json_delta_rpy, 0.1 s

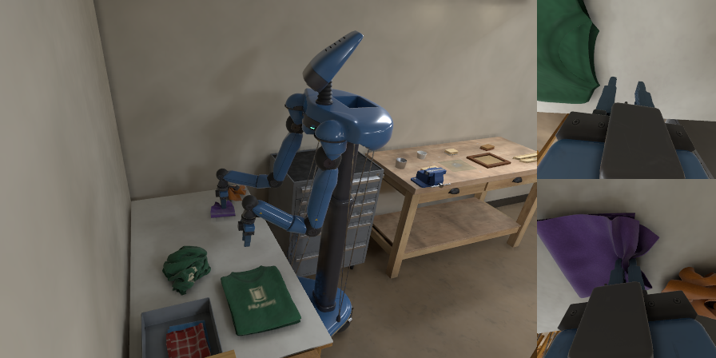R 464 -384 16, 0 0 -100, 1 -100 0, 11. L 416 125 127, 7 -2 -100, 1 -100 2, 35. Base. Camera 666 1447 1206, -23 -85 -48, -97 24 3

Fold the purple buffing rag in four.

{"right": {"position": {"x": 1.2, "y": 4.7, "z": 10.0}, "grip": 0.08}}
